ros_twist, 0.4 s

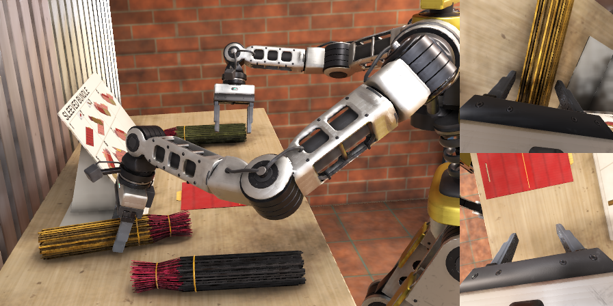R 565 -153 96, -13 43 -90, 87 48 11, 78. L 587 358 29, 34 15 -93, 63 -77 11, 80. Base. Camera -47 1108 544, 42 -84 -35, -90 -43 -5

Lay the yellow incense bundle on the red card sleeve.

right_twist: {linear: {x: 0.000, y: 0.000, z: 0.000}, angular: {x: 0.00, y: 0.00, z: 0.00}}
right_gripper: {position: 0.078}
left_twist: {linear: {x: 0.003, y: 0.002, z: -0.008}, angular: {x: 0.00, y: 0.00, z: 0.00}}
left_gripper: {position: 0.040}
cmd_vel: {linear: {x: 0.000, y: 0.000}, angular: {z: 0.000}}
